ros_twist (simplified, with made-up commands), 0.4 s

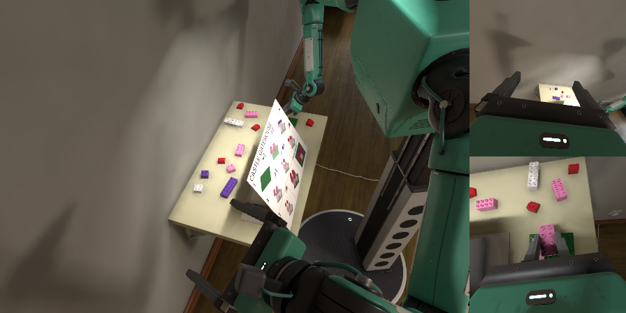R 269 -469 76, 60 -18 -78, -31 -95 -1, 30. L 536 420 636, 65 -68 -34, -61 -73 30, 110. Base. Camera 491 637 1065, 1 -66 -75, -99 7 -8

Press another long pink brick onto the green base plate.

right_twist: {linear: {x: -0.091, y: -0.031, z: -0.068}, angular: {x: -0.09, y: -0.18, z: -0.25}}
right_gripper: {position: 0.020}
left_twist: {linear: {x: 0.000, y: 0.000, z: 0.000}, angular: {x: 0.00, y: 0.00, z: 0.00}}
left_gripper: {position: 0.110}
cmd_vel: {linear: {x: 0.000, y: 0.000}, angular: {z: 0.000}}
